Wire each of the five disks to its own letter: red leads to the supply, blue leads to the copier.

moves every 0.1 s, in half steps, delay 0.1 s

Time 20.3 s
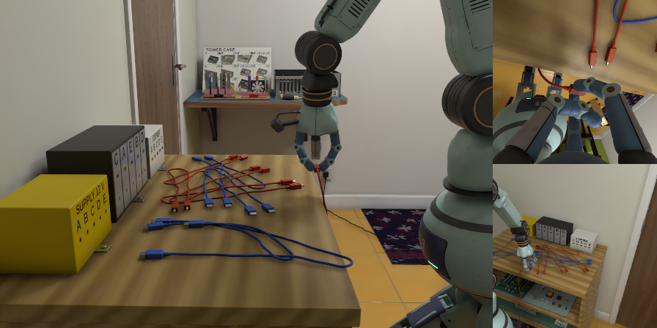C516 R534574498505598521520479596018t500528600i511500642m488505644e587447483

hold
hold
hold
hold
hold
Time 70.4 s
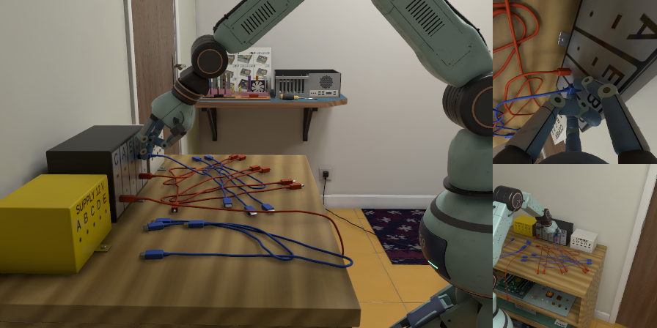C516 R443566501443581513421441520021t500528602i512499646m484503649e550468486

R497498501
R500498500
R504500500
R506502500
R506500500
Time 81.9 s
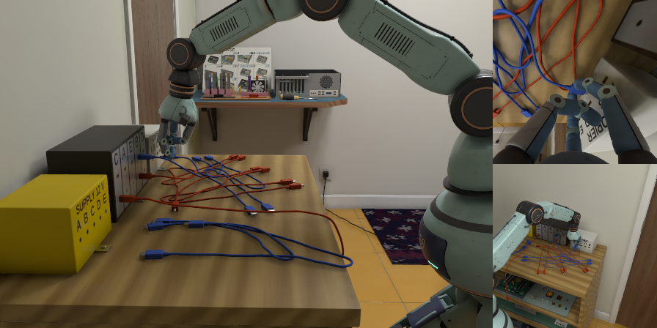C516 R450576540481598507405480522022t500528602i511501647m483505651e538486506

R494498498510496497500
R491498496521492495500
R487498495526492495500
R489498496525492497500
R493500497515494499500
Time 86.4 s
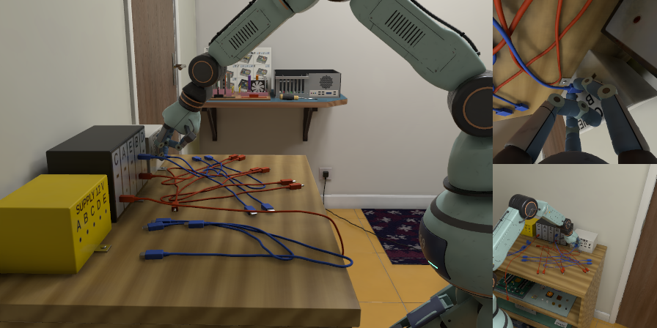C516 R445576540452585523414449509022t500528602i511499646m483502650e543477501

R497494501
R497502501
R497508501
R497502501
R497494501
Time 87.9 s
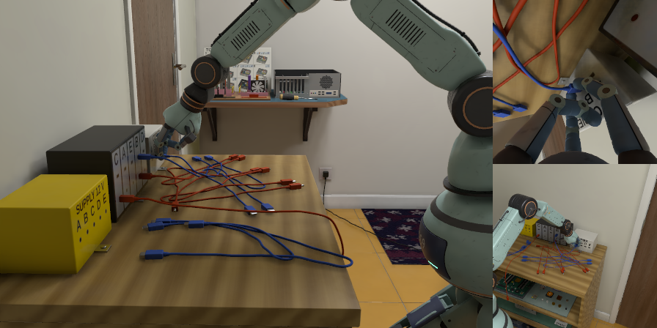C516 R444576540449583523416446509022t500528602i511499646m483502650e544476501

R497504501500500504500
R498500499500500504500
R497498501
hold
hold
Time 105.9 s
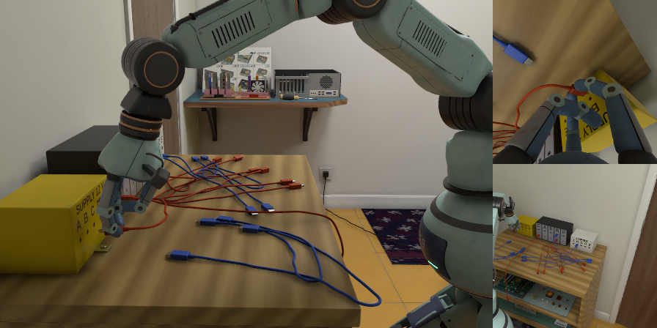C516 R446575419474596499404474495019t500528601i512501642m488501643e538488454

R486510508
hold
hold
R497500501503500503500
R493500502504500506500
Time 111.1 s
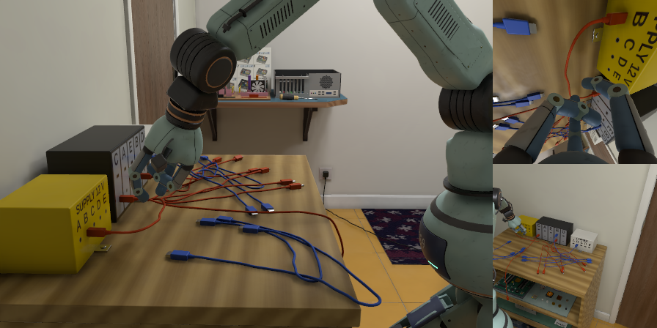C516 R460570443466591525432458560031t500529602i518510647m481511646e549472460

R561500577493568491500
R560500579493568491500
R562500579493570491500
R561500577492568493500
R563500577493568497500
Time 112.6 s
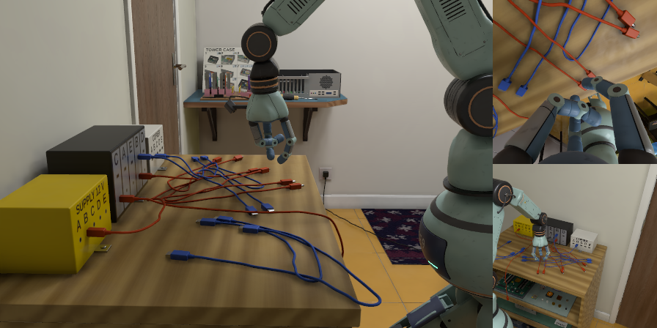C516 R512570507510599508587487548031t500528602i518510647m481511646e570454487

R529500537497530501500
R514500518497514501500
R504500506500504500500
hold
hold
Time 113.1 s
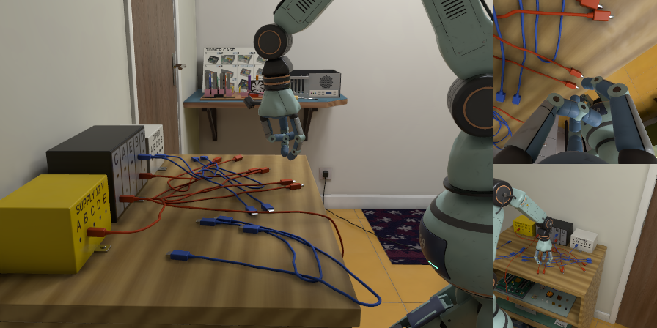C516 R517570514510599503595490530031t500529602i518510647m481511646e574452490

R498514499
R496532499
R494552498
R493562497498502499500
R494554500
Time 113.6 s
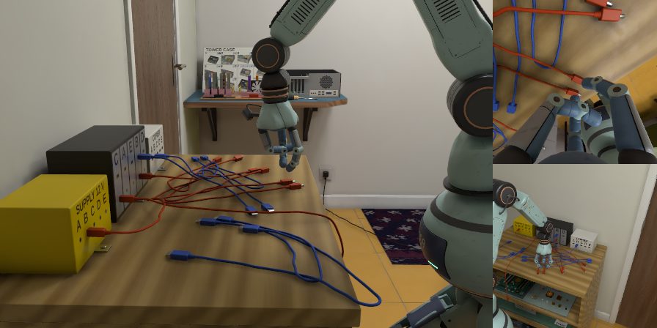C516 R516579514510599503595489530031t500529602i518510647m481511646e569455491

R496538500
R498520499
hold
Rm500500501
hold
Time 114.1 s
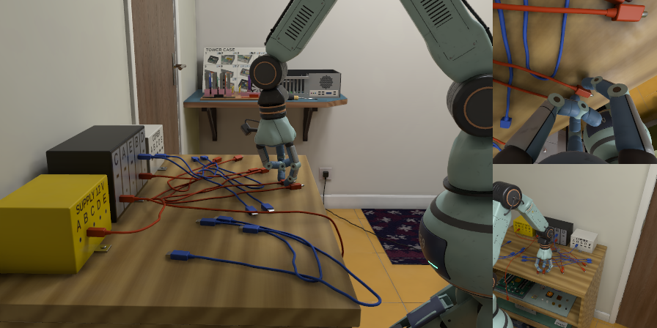C516 R516586514510599503595489529031t500529602i518510647m482511646e563459493

R500500500
R500502500
R500504500m501499499
hold
hold
hold
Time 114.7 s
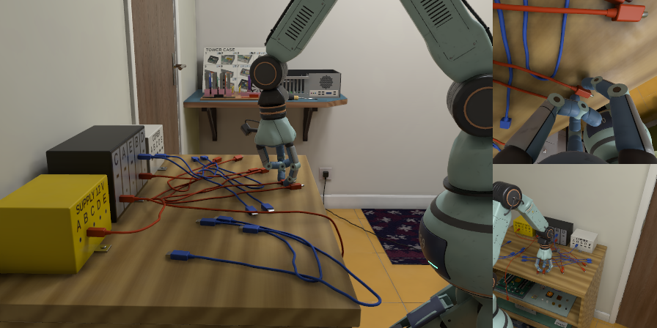C516 R516586514510599503595489529030t500529602i518510646m483510646e563459493

R501500498i501500501m499500501
R501498498
R500498500m499501500
hold
hold
Ri499500499
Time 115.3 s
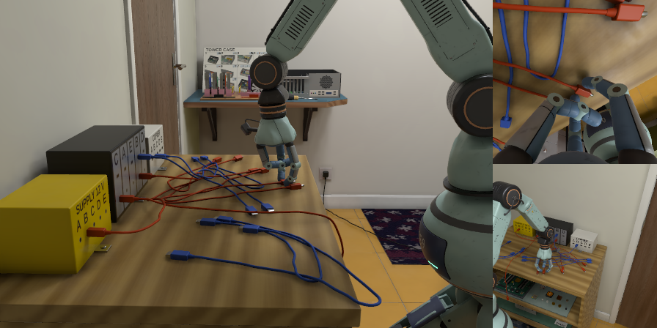C516 R516586514510599503595489529032t500529602i519511647m482511646e563459493

Ri491495499m508495501
Ri483490491m517490491
Ri483490491m517490491
Ri483491490m517491490
Ri481495489m518495489
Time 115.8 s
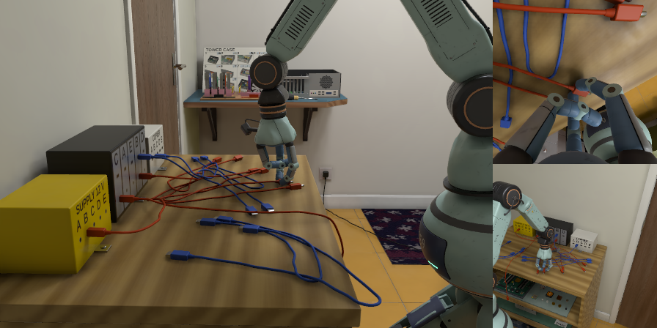C516 R516586514510599503595489529019t500529602i512502644m488503644e563459493

Ri481498489m520498489
Rm520500489
Rt500500499
hold
hold
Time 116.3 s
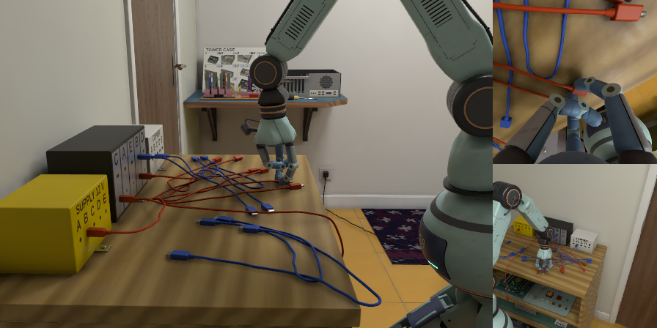C516 R516586514510599503595489529019t500529602i512501643m489502643e563459493

hold
R496484499
R491468495500498500500
R485464490500488500500
R480468486501474498500
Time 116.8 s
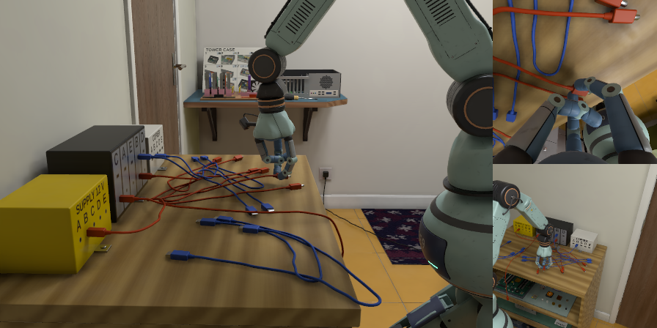C516 R514581513510599503595489531018t500528602i512501643m489502643e565457492

R479478483503456499500
R479488483502442501500
R481494482500434500500
R479496481501432498500
R478498479503432499500
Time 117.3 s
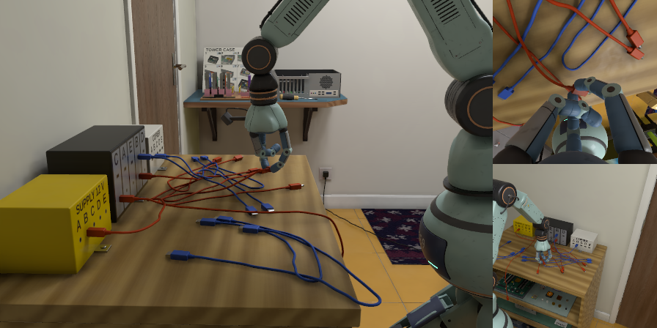C516 R509577508508599509568488572019t500529601i512501643m489502643e566456489

R478500479502434501500
R478500479500434500500
R478498479500434500500
R477498481502434501500
R477500481502432501500
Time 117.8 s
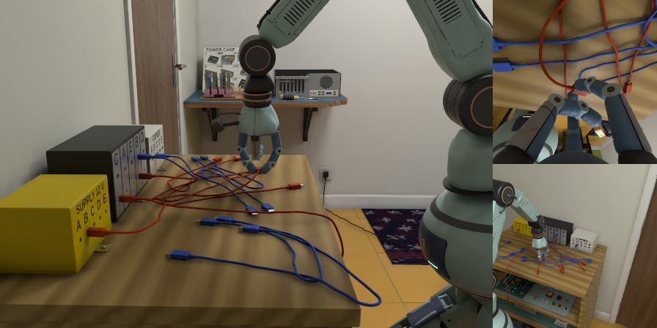C516 R502577503501599514512486598018t500528602i512501643m489502643e565457486

R478500479501432498500
R476498478500432500500
R477498481502432501500
R479500481501434503500
R478500479499432502500
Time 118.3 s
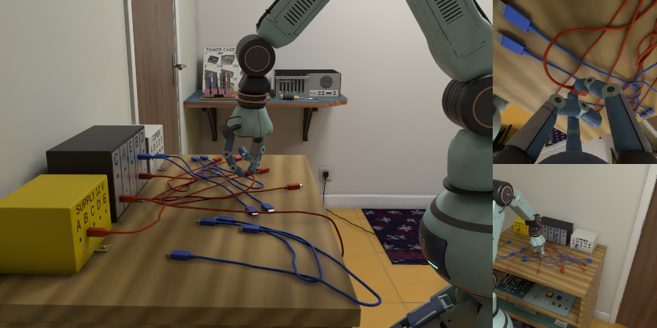C516 R496576497492599513450484585019t500529601i512501643m489502643e565457485

R478498479499432502500
R477498481499432502500
R479500481499432504500
R479500481500432504500
R477498481501432503500
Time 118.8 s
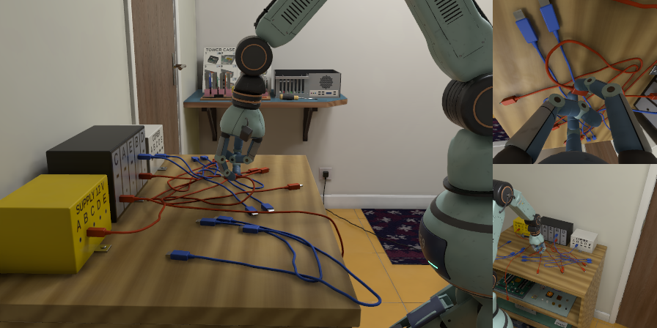C516 R490576491483598505409483538018t500528602i512501643m489502643e565457484

R477498481499432502500
R477498483499432502500
R477500483501432503500
R476500480501432503500
R473498477499436502500
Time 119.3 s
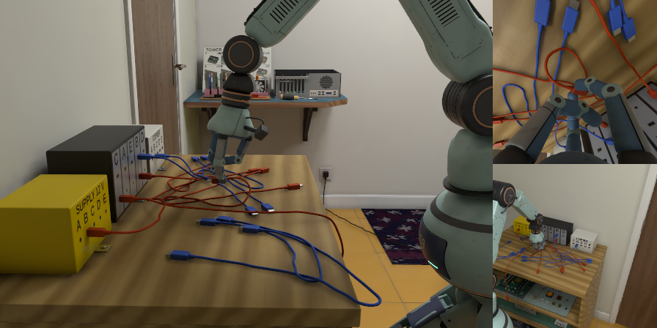C516 R483576486482598494405481475019t500529601i512501643m489502643e561459485

R466496470499446502500
R449494455499466502500
R433492440
R423490432
R423488432
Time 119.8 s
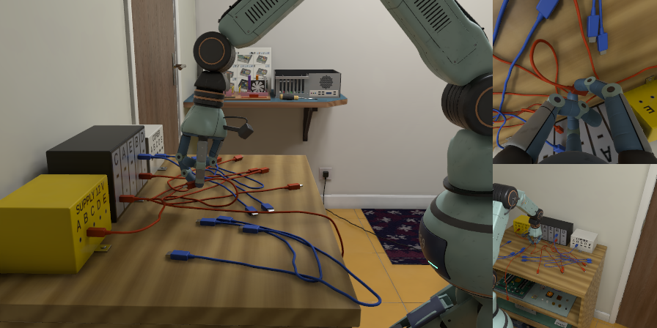C516 R469574473484598488418480446018t500528602i512501643m489502643e553465483

R423486443499506502500
R428486458499514504500
R451488494498534506500
R476490529497556507500
R488492547497564507500
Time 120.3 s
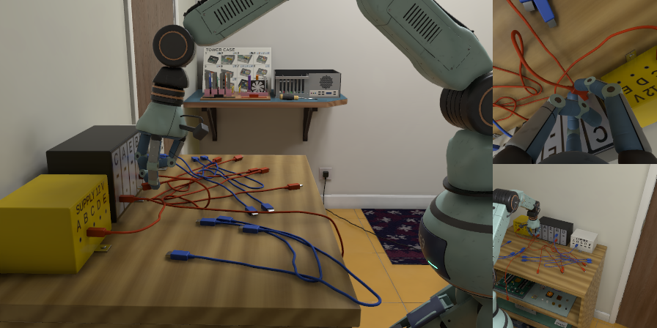C516 R452571464480598491410478463019t500529601i512501643m489502643e543474477

R490500550497562507500
R488514543498548506500
R485530533499532504500
R487536518499514502500
R487534506
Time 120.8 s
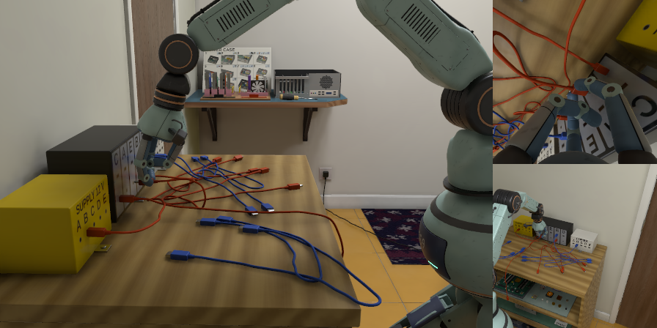C516 R448574475473596499404473505018t500528602i512501643m489502643e543474480

R493522502
R497508501502500501500
R500500500
hold
hold
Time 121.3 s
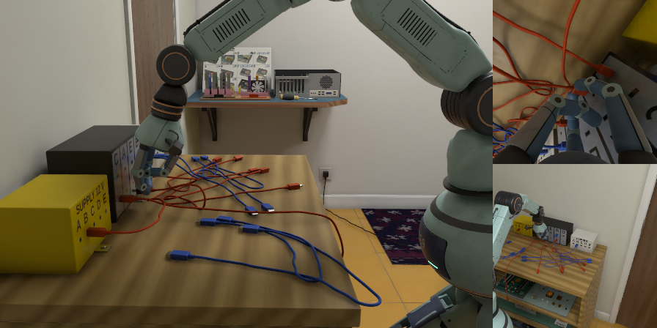C516 R447578476473596500404473506019t500529601i512501643m489502643e540477480

R495500502503504499500
R489500502504508500500t500500501
R487500501503506499500
R491500501
R493500502
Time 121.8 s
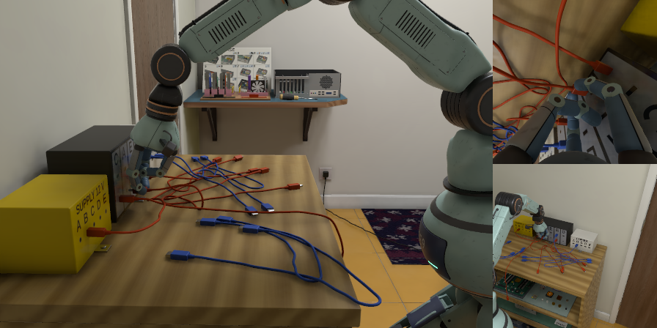C516 R445578476474596503404473509019t500529602i512501643m489502643e539479479

R494500500
R494502500500500504500
R494502500502500507500
R492500499500500511500
R492502499499500513500
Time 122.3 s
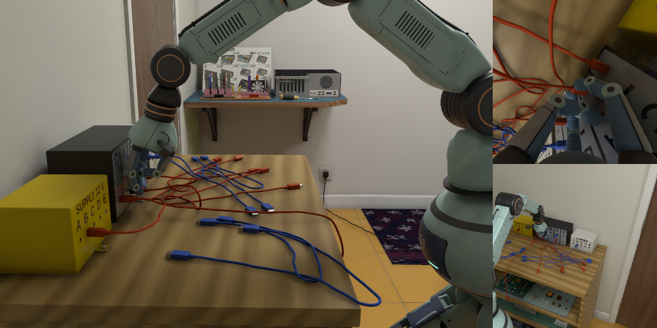C516 R443578476470595503405470509018t500529602i512500643m489501643e539479479

hold
hold
R496498500
hold
R496500500501500503500
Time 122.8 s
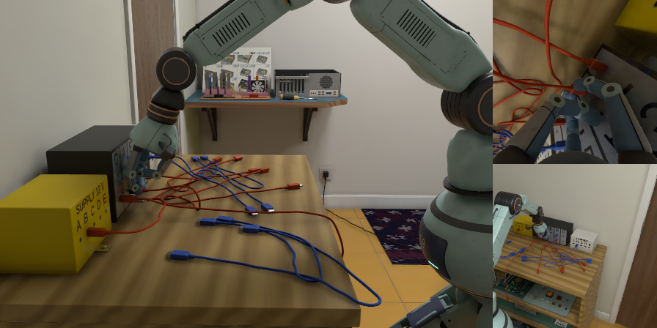C516 R443578476466594503406466509018t500529603i512499642m489500642e540478479

R494500500500500511500
R489500500500498517500
R487500499501498520500
R487502501501500520500
hold
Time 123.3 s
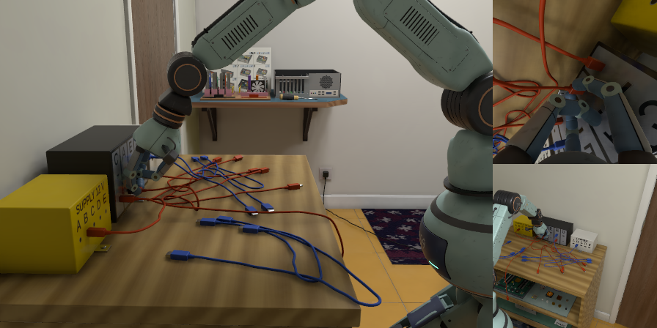C516 R441578476455589504411455508019t500529602i512498641m489499642e541476479

R494500500500500504500
R496500499
R501502498
R505502498
R507502498
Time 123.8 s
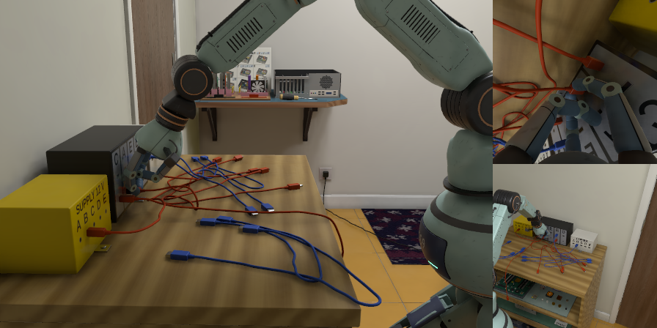C516 R441578476452588504413452508018t500529603i511498642m488500642e542475479

hold
R503500499
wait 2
Rt500500499i500502498m501503497
Ri508504499m492504499
Rt500500501i508504499m492504499
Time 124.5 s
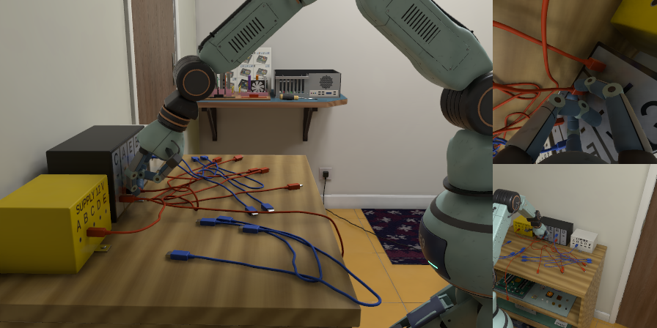C516 R442579476452588504413452508020t500529602i512502642m487503642e543475479

Rt500500501i508504498m492504498
Ri507506502m493505502
Ri502505504m498504504
Rt500499498i497503503m503502503
Ri496501503m504501503
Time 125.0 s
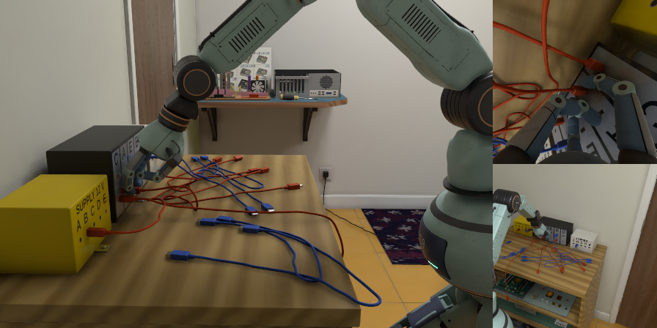C516 R442579476452588504413452508035t500529603i522509644m478510644e543474479

hold
Ri499501502
Rm501500501
Rt500500501
R500498500
R504484500t500501501
R511470500500498500500t500501501
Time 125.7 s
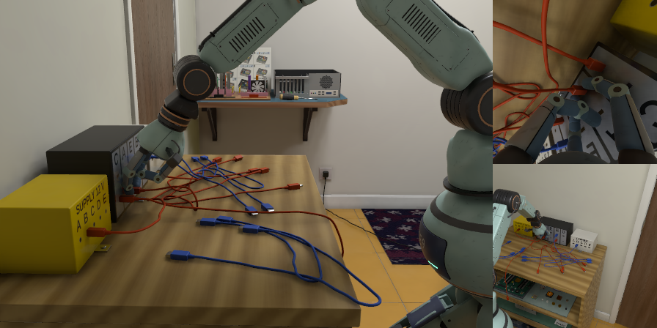C516 R442578476452588504413452508031t500528601i518511646m482510647e543474479

R520460499501490496500
R529460498500478494500
R539470498502460490500
R550484498507444488500
R557494496511436487500
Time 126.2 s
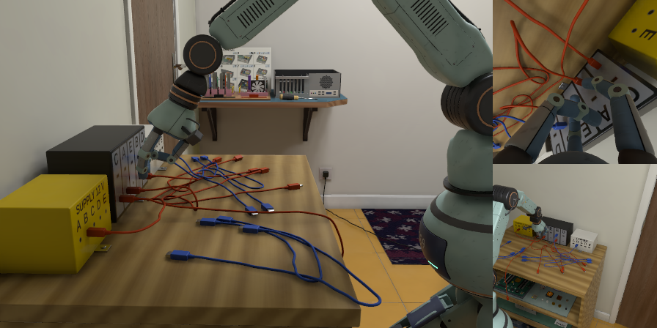C516 R450569476457590495411457486031t500529602i518511646m482510647e550468481

R560500495513436488500
R559502497515436489500
R559502497515436489500
R560502495515436489500
R560502495515434489500
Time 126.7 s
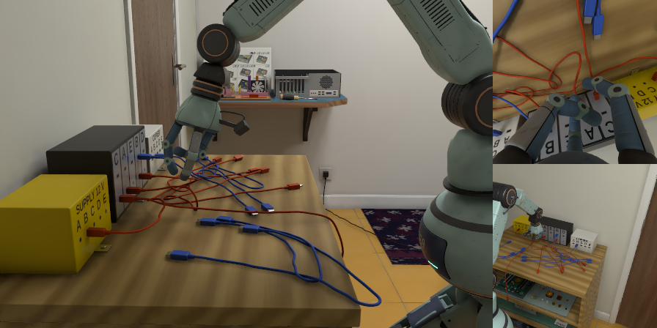C516 R467569474473595486432471432031t500529602i518511646m482510647e556463483

R560502495515436489500
R558502494515436489500
R558500494515436489500
R560502493515436489500
R560502493515436489500
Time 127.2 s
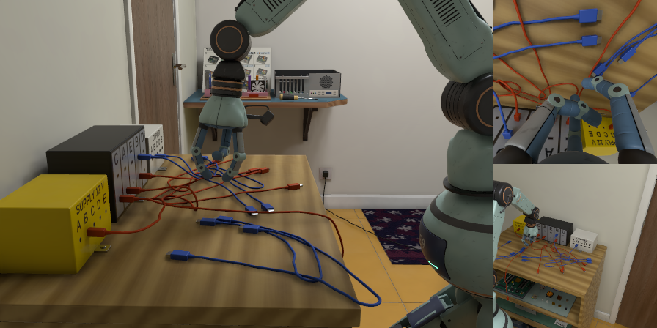C516 R484570473491599489484488402031t500529602i518511646m482510647e561459482

R558502494514440490500
R549502495512448492500
R536500495509460493500
R520500497506478496500
hold
